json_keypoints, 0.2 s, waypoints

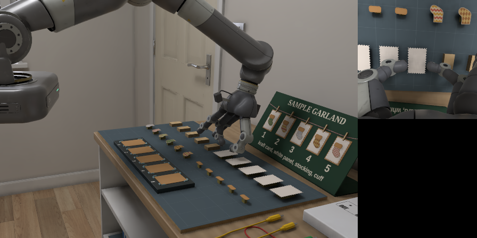R 650 83 41, -30 -8 -95, -28 96 0, 40, tips 0 -33 158, 30 124 157, 0 31 160, -30 125 157. Base. Camera 334 -977 427, 15 95 -26, 99 -15 2
{"arm": {"points": [686.1, 93.6, 154.5, 658.1, 54.4, 40.5, 641.0, 112.5, 40.8], "thumb": [0.0, -33.2, 157.9], "index": [30.3, 124.3, 157.2], "middle": [0.0, 30.6, 160.2], "ring": [-30.3, 124.7, 156.5]}, "base": [0.0, 0.0, 0.000]}

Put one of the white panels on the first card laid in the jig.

{"arm": {"points": [686.2, 92.8, 149.7, 659.2, 54.3, 35.2, 642.2, 112.4, 35.7], "thumb": [0.0, -33.1, 158.5], "index": [30.3, 124.1, 157.6], "middle": [0.0, 30.9, 160.3], "ring": [-30.3, 124.8, 156.4]}, "base": [0.1, 0.0, 0.000]}
